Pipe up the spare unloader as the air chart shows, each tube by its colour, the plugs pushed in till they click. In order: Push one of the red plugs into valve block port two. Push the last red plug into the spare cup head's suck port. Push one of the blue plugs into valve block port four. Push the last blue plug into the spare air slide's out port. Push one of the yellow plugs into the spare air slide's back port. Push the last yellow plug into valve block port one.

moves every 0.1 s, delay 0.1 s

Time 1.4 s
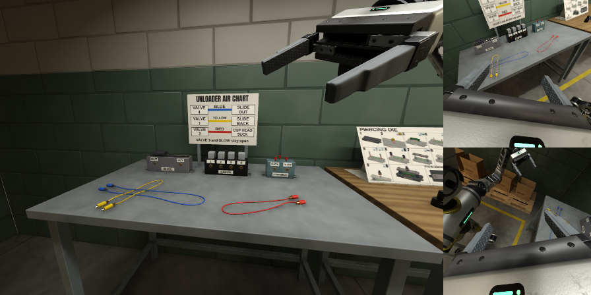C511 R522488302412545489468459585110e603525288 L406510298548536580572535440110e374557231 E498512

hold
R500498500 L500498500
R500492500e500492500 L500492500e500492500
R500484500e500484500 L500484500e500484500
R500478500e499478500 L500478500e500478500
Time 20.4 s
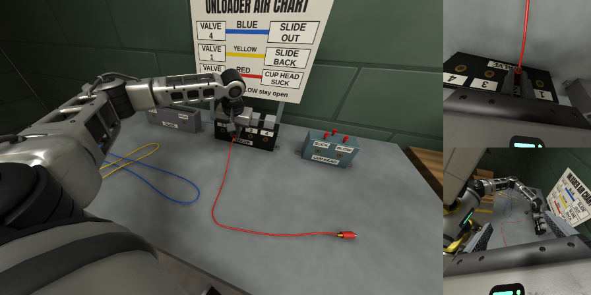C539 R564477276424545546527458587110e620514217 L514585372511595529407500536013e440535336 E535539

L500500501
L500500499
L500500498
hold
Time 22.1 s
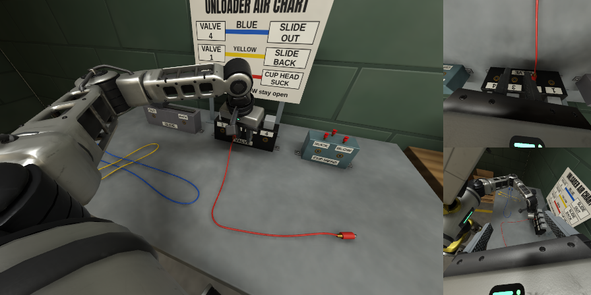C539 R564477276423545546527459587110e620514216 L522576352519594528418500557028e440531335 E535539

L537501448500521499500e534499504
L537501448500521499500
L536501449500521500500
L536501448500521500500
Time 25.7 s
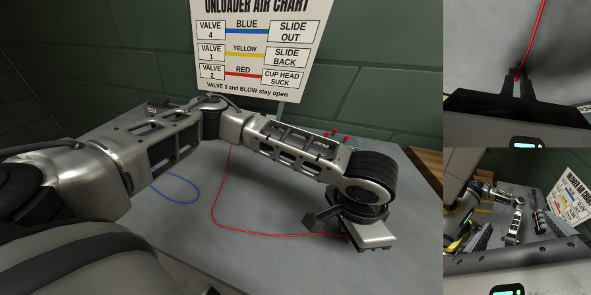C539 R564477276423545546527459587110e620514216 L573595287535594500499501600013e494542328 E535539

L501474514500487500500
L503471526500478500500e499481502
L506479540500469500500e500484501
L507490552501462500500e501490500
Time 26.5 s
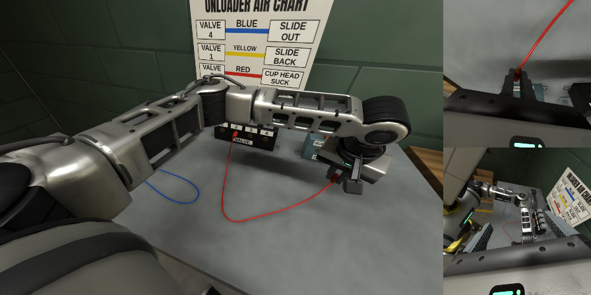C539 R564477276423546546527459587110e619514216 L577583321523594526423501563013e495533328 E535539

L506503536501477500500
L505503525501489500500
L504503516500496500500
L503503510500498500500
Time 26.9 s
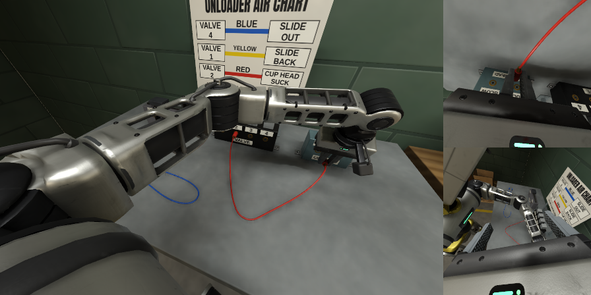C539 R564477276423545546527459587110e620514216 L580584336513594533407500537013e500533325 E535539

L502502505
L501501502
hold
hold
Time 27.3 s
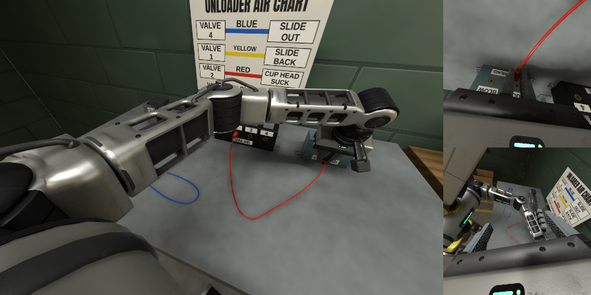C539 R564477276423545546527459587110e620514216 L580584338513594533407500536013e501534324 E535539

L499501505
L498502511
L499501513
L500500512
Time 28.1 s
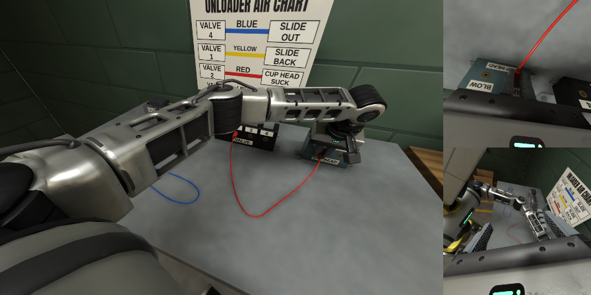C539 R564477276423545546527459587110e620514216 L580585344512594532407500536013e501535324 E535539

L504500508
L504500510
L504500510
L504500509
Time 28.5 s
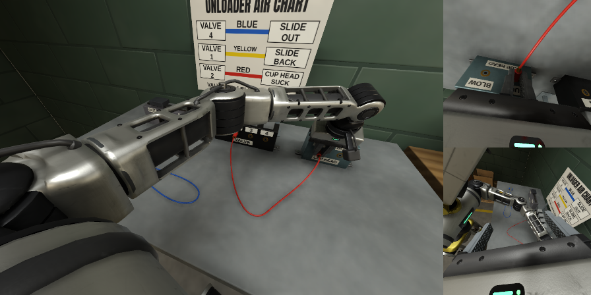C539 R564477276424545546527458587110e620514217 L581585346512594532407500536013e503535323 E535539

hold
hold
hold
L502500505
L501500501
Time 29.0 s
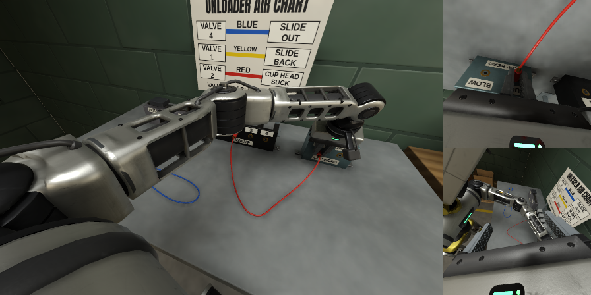C539 R564477276424545546527458587110e620514217 L581585347511594531407499536013e504535323 E535539

L500500499
L500500498
hold
hold
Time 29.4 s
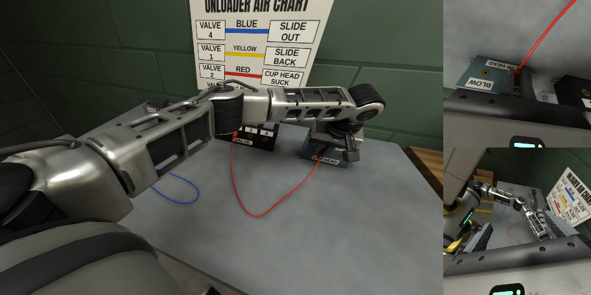C539 R564477276423545546527459587110e620514216 L581585346513594533407500536013e502535323 E535539

L500500498500500500515
hold
hold
hold
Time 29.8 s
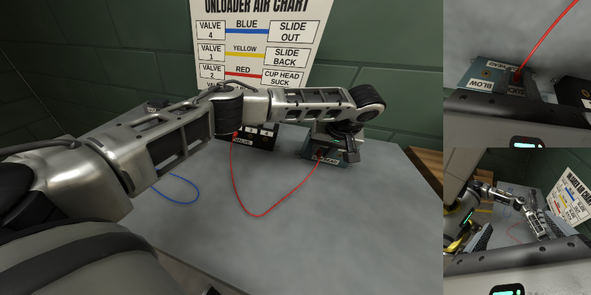C539 R564477276423545546527459587110e620514216 L581585346513594533407500536028e502535324 E535539

L498496498499499500500e500495501
L496489495e497491503
L485482492500496500500e486490509
L468478491500492500500e475487516
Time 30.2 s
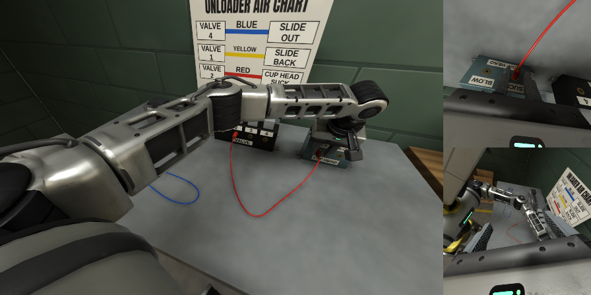C539 R564477276423545546527459587110e620514216 L579582344512594532406500535028e501533324 E535539

L452480496500490500500e463489521
L442490503499488501500
L438498508499487501500
L437501509499487501500
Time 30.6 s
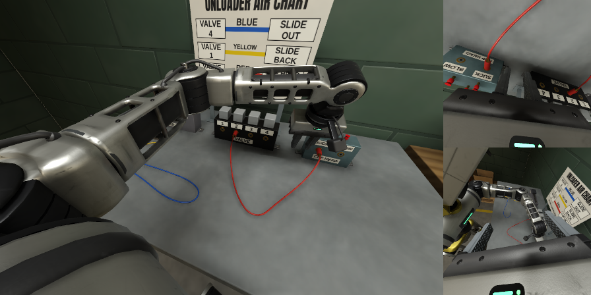C539 R564476276423545546527459587110e619513217 L558574343507594534402500519028e485528332 E535539

L436501509499487501500
L437501509499487500500e444500507
L437501508499487500500
L436501508499487501500
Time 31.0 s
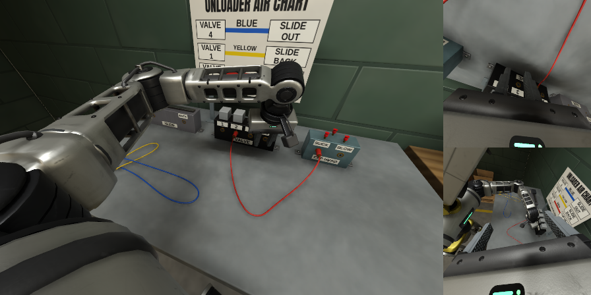C539 R564477276423545546527459587110e619514216 L530576347501594534400501500028e461530337 E535539

L436502509499486501500
L437501509499486501500
L437501509499487501500
L437501508499487500500
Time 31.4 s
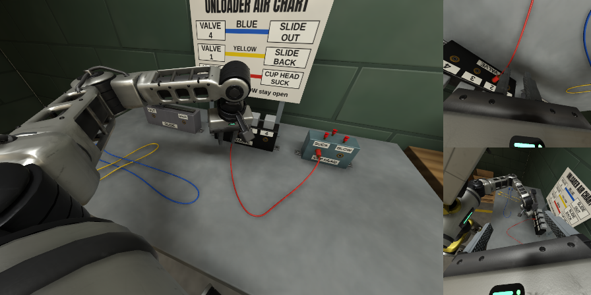C539 R564477276423545546527459587110e620514216 L502576351493594533402500480028e437532334 E535539

L437501508499487500500
L438500508500488501500
L438501508500488501500
L438501509499487500500
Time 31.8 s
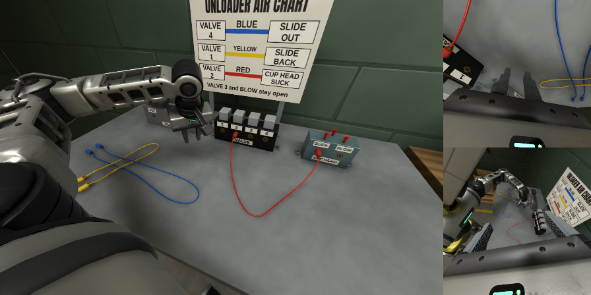C539 R564477276423545546527459587110e620514216 L474576354487594530408500461028e414532323 E535539

L438500509499487500500
L438500508500487500500
L438501508500487500500e473500464
L438500508500487500500e479502467
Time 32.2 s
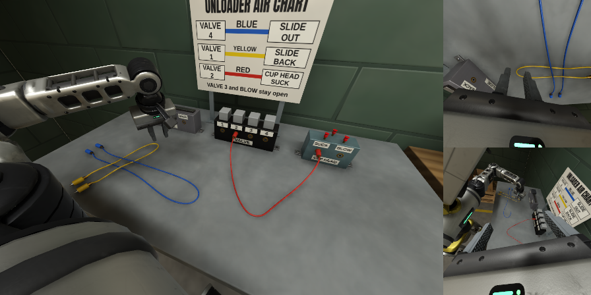C539 R564477276423545546527459587110e620514216 L446576358482595526417500444028e397531306 E535539

L439500508499487501500e483502470
L439501508499488501500e487501475
L438501508500488500500e489501477
L438500508500487500500e493500481
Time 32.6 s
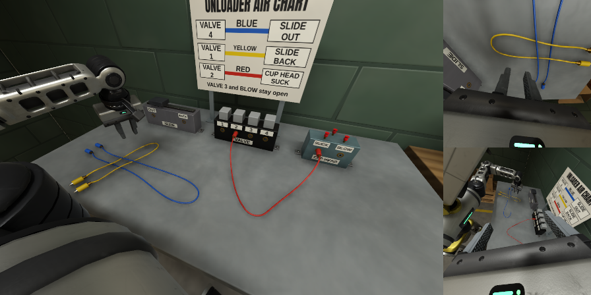C539 R564477276423545546527459587110e619514217 L422576361478595522428499431028e390532292 E535539

L440502508500487500500e495500487
L443505507500487500500e497500492
L452509507500489501500e499500497
L466515506500493501500
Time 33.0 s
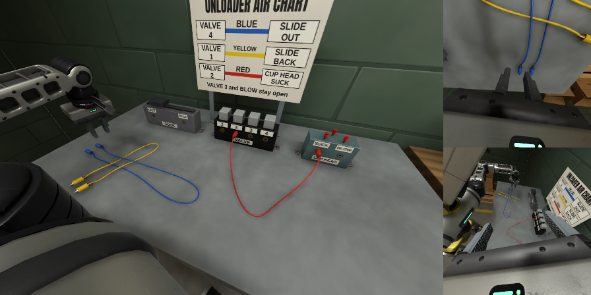C539 R564477276423545546527459587110e620514216 L393578364475595516445500416028e387532286 E535539

L481516504500496500500
L492512502
L497507502
L499504501
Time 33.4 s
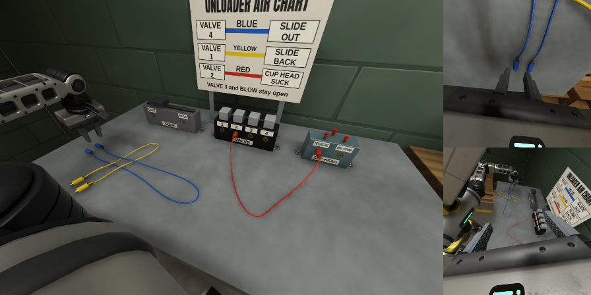C539 R564477276423545546527459587110e620514216 L385584366474595515450500414028e387532286 E535539

L500502500
L501501500
hold
hold
hold
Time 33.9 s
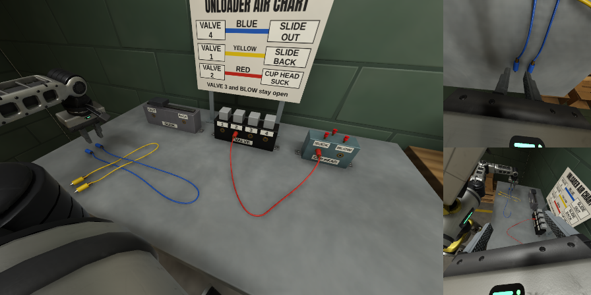C539 R564477276423545546527459587110e620514216 L385585366474595515450500414028e387532286 E535539

L499506502501497500500
L498513503501494501500
L497517503500494501500
L496519504500495500500
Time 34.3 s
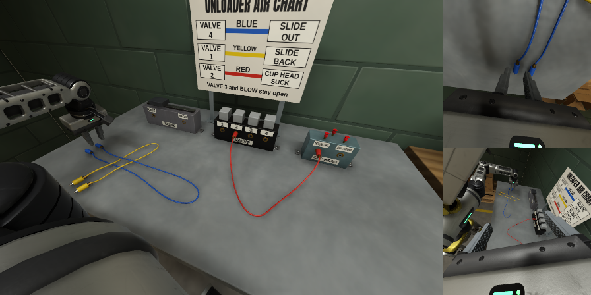C539 R564477276423545546527459587110e620514216 L384588367472595514454500411028e388532287 E535539

L496517503
L496513502500499500500
L498507501
hold
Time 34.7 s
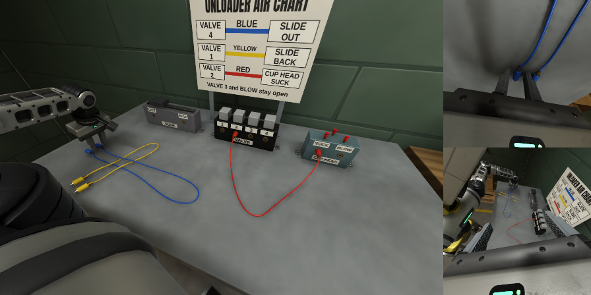C539 R564477276423545546527459587110e620514216 L382595368472595513458500409028e389532290 E535539

hold
L500500500500500500472
hold
hold
hold
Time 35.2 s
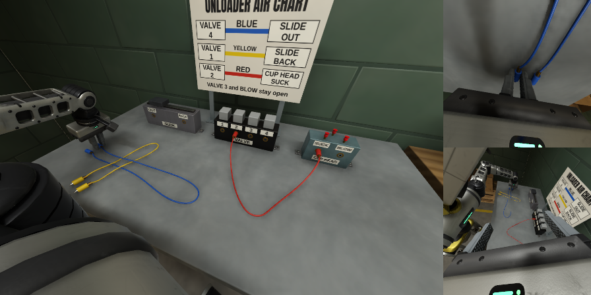C539 R564477276423545546527459587110e620514216 L382596368472595513458500409013e389532290 E535539

hold
hold
hold
hold
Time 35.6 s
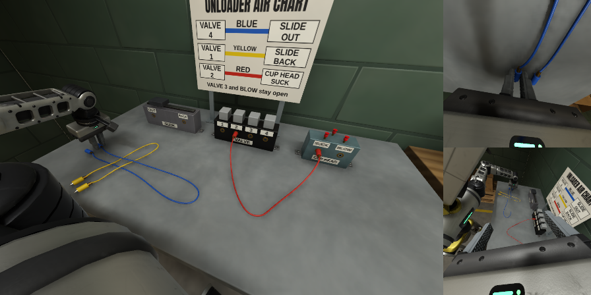C539 R564477276423545546527459587110e620514216 L382596368472595513458500409013e389532290 E535539

hold
hold
L500491500500501500500
L501480500500502500500
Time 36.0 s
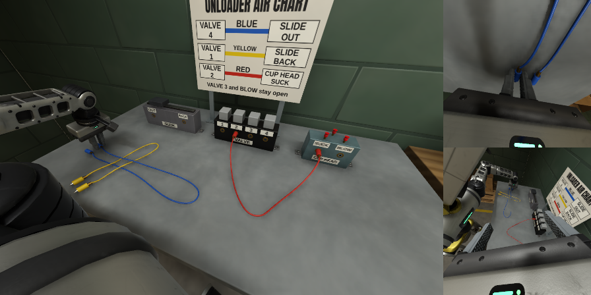C539 R564477276423545546527459587110e620514216 L382595368472595513458500409013e389532290 E535539

L508467499500504500500
L518459497500507500500
L535467495500512500500e498502496
L551482493500516500500e499503499
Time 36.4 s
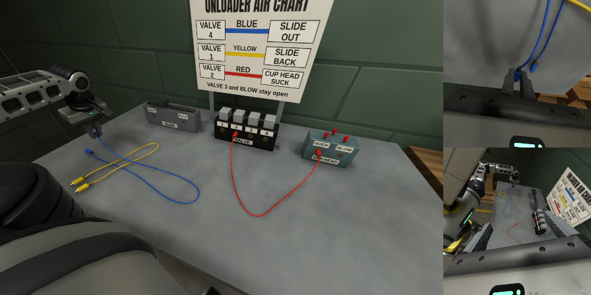C539 R564477276423545546527459587110e619514216 L388580367473595516450500414013e388531288 E535539

L560493492500517500500e501502504
L562499491499517500500e503501509
L562501491499517500500
L563500491500516499500
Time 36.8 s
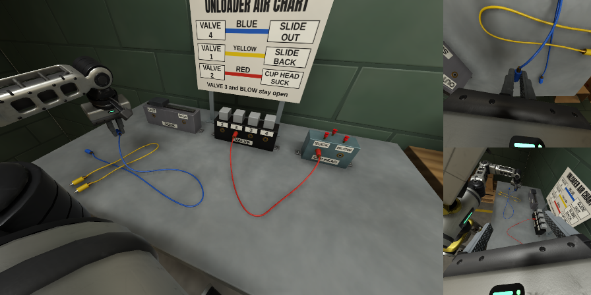C539 R564477276423545546527459587110e620514216 L414577364477595522429500429013e389532290 E535539

L562500491500516499500
L562500491499516500500
L562500491499516500500
L562500491500516499500
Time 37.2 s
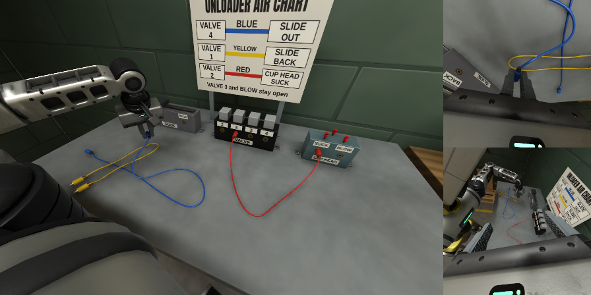C539 R564477276423545546527459587110e620514216 L439577360483595526416500446013e393532299 E535539

L562500491500516499500
L562499490500517500500
L561499490500517500500e534499535
Re500499499 L561500491500516499500e538497533
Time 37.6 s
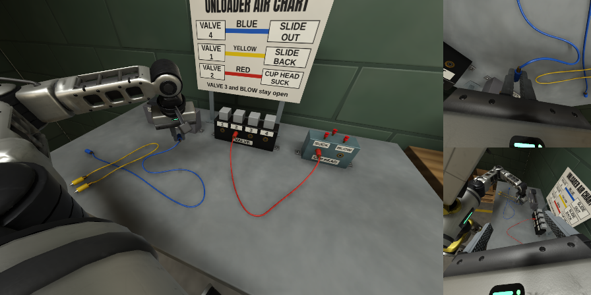C539 R564477276424546546527459587110e619514216 L470577355491595530404499473013e405532315 E535539

L562500491500516499500e542497531
L562499491500516500500
L562499490500516500500
L561499490500516499500
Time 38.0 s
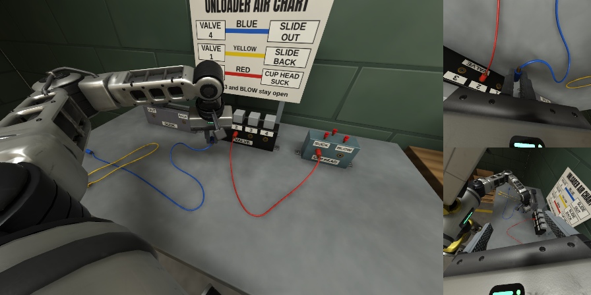C539 R564477276423545546527459587110e620514216 L497577352498595531400499497013e424531329 E535539

L561499490500517499500
L561501491500517500500e550498512
L558505496500516500500e549497507
L552511503501515499500
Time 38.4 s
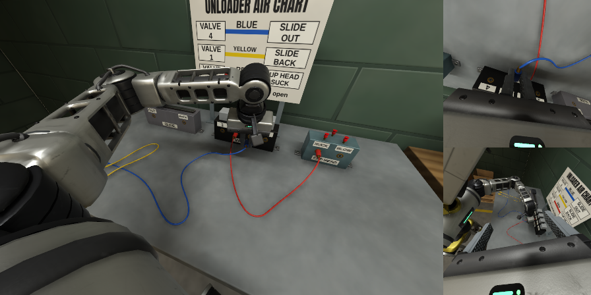C539 R564478276424545546527459587110e620514216 L525578348506595530403499522013e447532337 E535539

L537515510501510499500
L520515513500505499500
L509512511500503499500
L504508508
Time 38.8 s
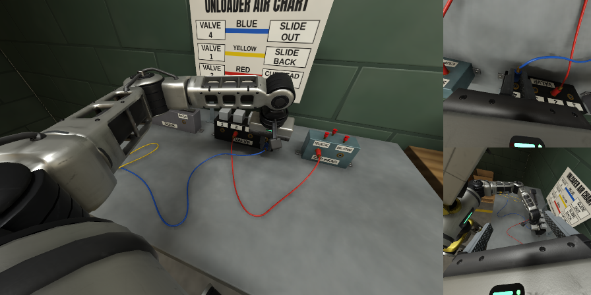C539 R564477276423545546527459587110e619514216 L539583352511595529406500535013e460533338 E535539

L501504505
L500502503
hold
hold
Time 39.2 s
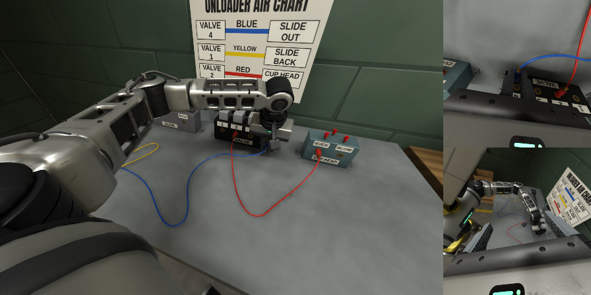C539 R564477276423545546527459587110e620514216 L540585353512595529407500536013e461534338 E535539

hold
L498500506
L497501512500500501500
L498501513
L501500511
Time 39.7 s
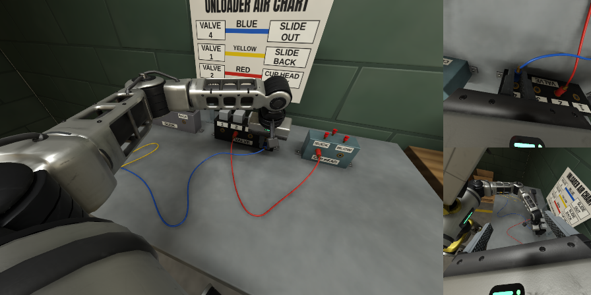C539 R564477276423545546527459587110e620514216 L539585356511595529407500536013e461534338 E535539

L502500509
L502500507
L503500507
L502499508
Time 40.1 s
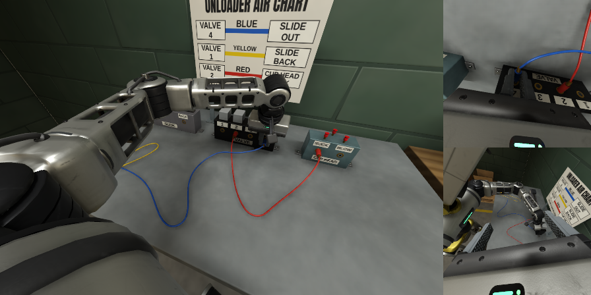C539 R564477276423545546527459587110e619514216 L539585360511595529407499536013e462534338 E535539

L502499509
L503500510
L503500511
L503500509
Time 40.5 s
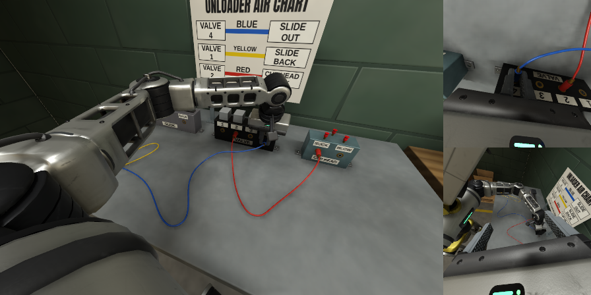C539 R564477276423545546527458587110e620514216 L540585362510595528407499536013e463535338 E535539

hold
hold
L501500505
L500500501
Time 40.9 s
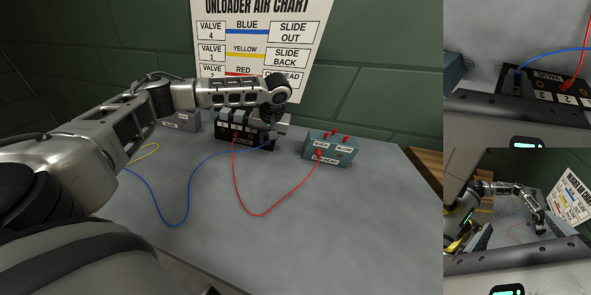C539 R564477276424545546527458587110e620514217 L541585362510596528407499536013e464535338 E535539

L500500499
L499500498
hold
hold
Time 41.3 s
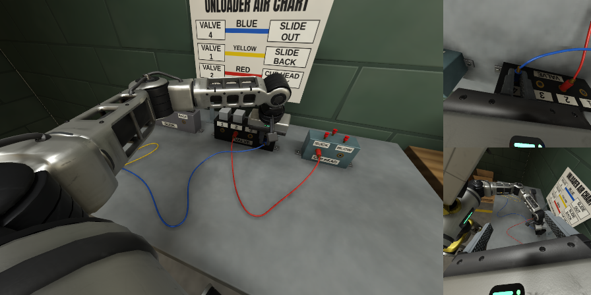C539 R564477276423545546527459587110e619514216 L540585361511595529407500536013e462535337 E535539

L499500498499500500515
hold
hold
hold
L500499500
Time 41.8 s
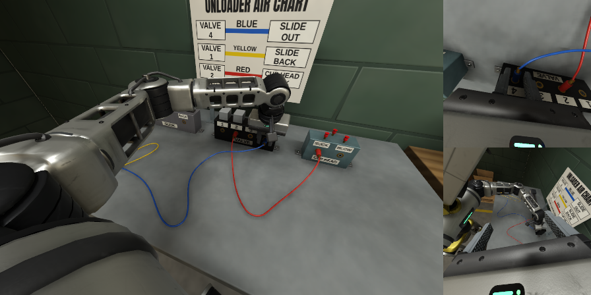C539 R564477276423545546527459587110e620514216 L540585361511595529407500536028e462535338 E535539

L498493496500499500500
L492485492500497500500
L476479490500491500500e482486500
L459477489500486500500e468488500
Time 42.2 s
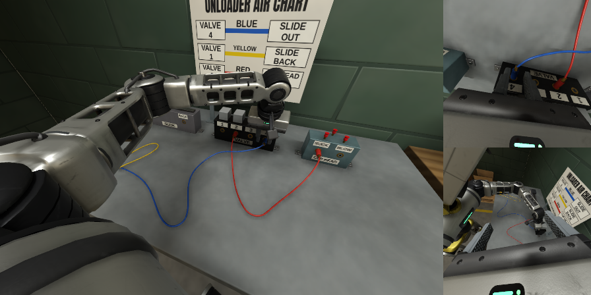C539 R564477276423545546527459587110e619514216 L538582359510595529406500534028e461533338 E535539

Re500501501 L446485494500483500500e458494497
L439496499500480500500e451498493
L436501502500479501500
L435500502500480501500
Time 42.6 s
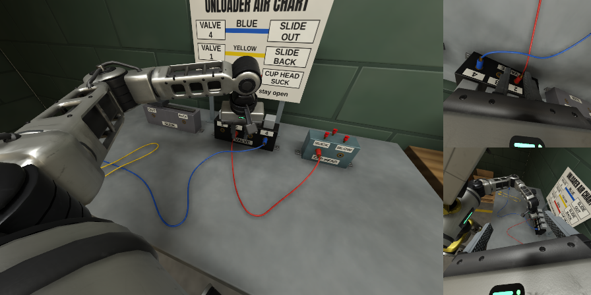C539 R564477276423545546527459587110e620514216 L513575357502595532400500505028e443530336 E535539

L435501502500480501500
L436502502500480501500
L436501502500480501500
L435501502500480501500
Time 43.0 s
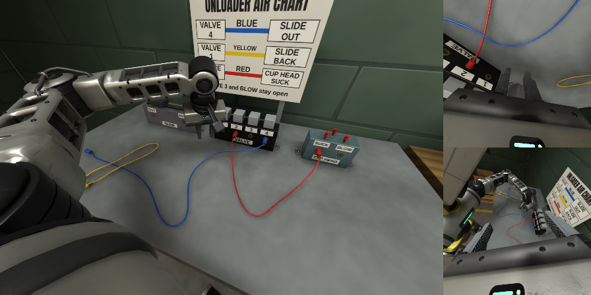C539 R564477276423545546527459587110e619514217 L485575357492595531403500475028e421531328 E535539

L435501501501480501500
L436500501501480500500
L437500501500480500500
L437501501500480501500
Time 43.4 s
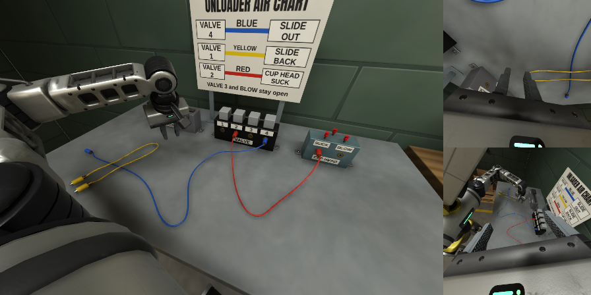C539 R564477276423545546527459587110e619514217 L456575358482594528415500447028e403532313 E535539

L437501501500480501500
L437500501500480501500
Re500500501 L437500501500480501500e485502471
L437501501500480501500e488503474
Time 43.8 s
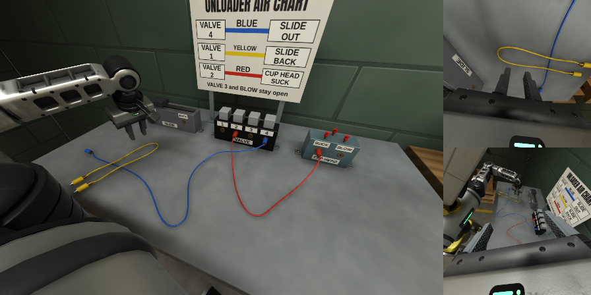C539 R564477276423545546527459587110e619514217 L428576358474594521436499423028e392531297 E535539

L437501501501481501500e489501477
L438501500501481501500e493500481
L440503500500480501500e495500487
L444507500500480501500e497499493
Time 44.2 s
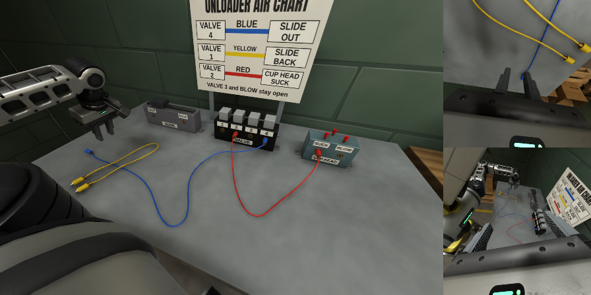C539 R564477276423545546527459587110e620514217 L400576358468594513462499408028e388532287 E535539

L458513501500486501500e498499496
L474517501500492501500e498500498
L486514501e499501499
L494509501501499501500
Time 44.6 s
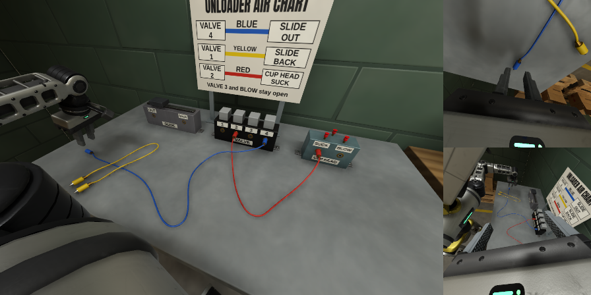C539 R564477276423545546527459587110e620514217 L383583358465594506480499402028e387532284 E535539

L498506501
hold
L500501500
hold
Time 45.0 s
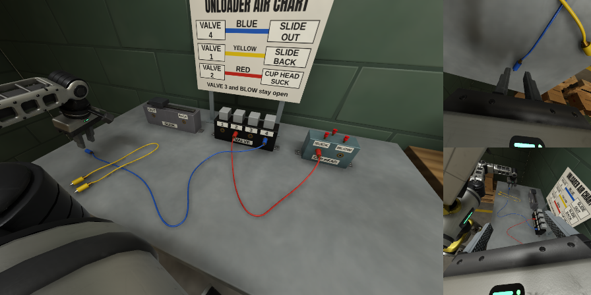C539 R564477276423545546527459587110e619514217 L382585359465593507480499402028e387532284 E535539

hold
L499503500500502500500
L498507500500506500500
L496511500500511500500
L495513500500514500500
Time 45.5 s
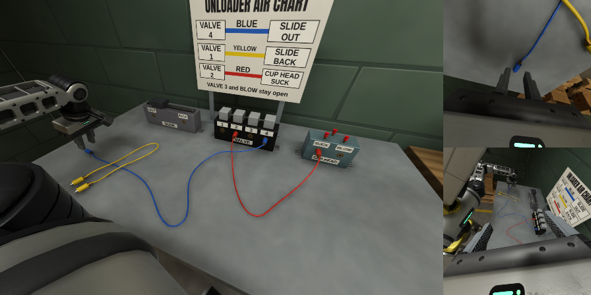C539 R564477276423545546527459587110e619514217 L381587359465593509474499403028e387532283 E535539

L495514500500512499500
L495514500500508499500
L495514501500504500500
L496512502
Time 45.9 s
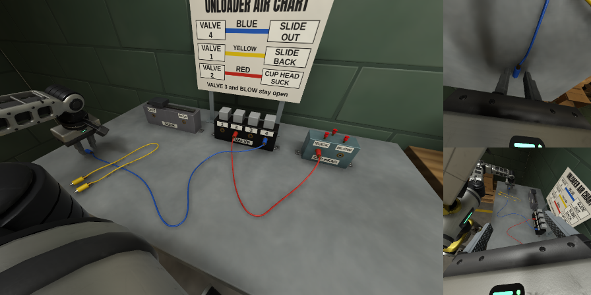C539 R564477276423545546527459587110e619514217 L379593359468594514459500409028e386532280 E535539

L498507502
hold
L500500500500500500472
hold
